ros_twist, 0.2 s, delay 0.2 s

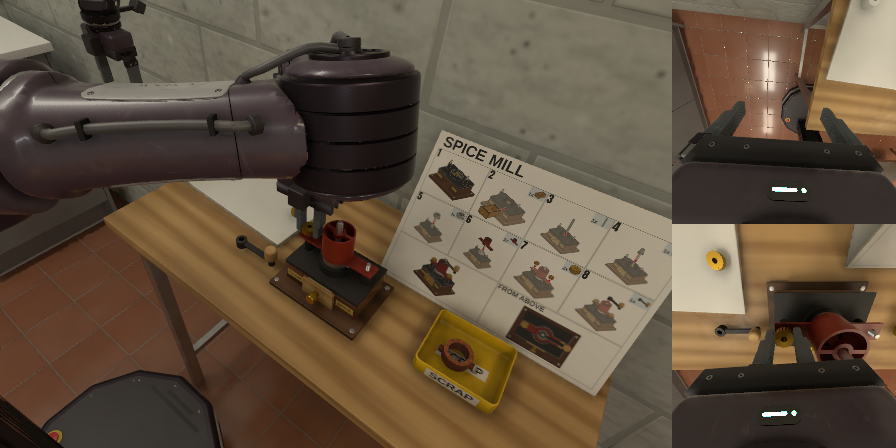R 451 -276 118, 0 0 -100, 8 -100 0, 26. L 456 271 213, 0 0 -100, 0 -100 0, 110. Base. Camera 41 -599 625, 61 39 -69, 59 -80 7

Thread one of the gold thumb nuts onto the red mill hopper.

right_twist: {linear: {x: 0.000, y: -0.002, z: -0.001}, angular: {x: 0.00, y: 0.00, z: -2.20}}
right_gripper: {position: 0.000}
left_twist: {linear: {x: 0.000, y: 0.000, z: 0.000}, angular: {x: 0.00, y: 0.00, z: 0.00}}
left_gripper: {position: 0.110}
cmd_vel: {linear: {x: 0.000, y: 0.000}, angular: {z: 0.00}}
